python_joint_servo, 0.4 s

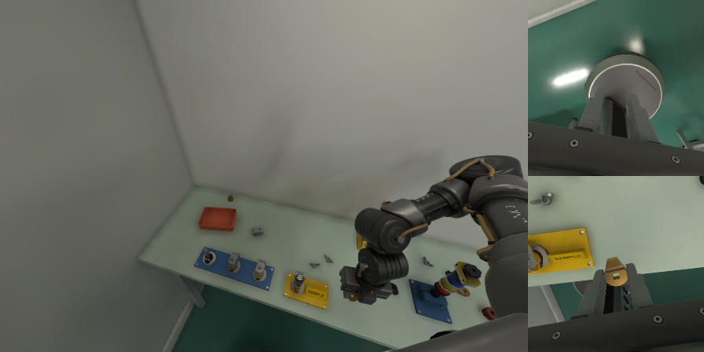R joints 77 50 -118 142 -71 -35 22, 269 -310 107, 0 0 -100, -39 -92 0, 27. L joints -33 16 -17 135 20 -100 -147, 190 260 18, 0 0 -100, 50 -87 0, 30. Torso joints 825. Base. Camera 132 -17 748, 73 -15 -67, -21 -98 0
right.servo_j([1.350, 0.870, -2.068, 2.484, -1.245, -0.608, 0.378])
right.gripper.move(0.027)
left.servo_j([-0.568, 0.273, -0.294, 2.358, 0.350, -1.749, -2.567])
left.gripper.move(0.030)
torso.move(0.825)
base.move(0.000, 0.000, 0.000)

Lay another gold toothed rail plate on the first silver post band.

right.servo_j([1.464, 0.561, -2.081, 2.397, -1.235, -0.475, -0.278])
right.gripper.move(0.000)
left.servo_j([-0.569, 0.274, -0.295, 2.359, 0.349, -1.748, -2.566])
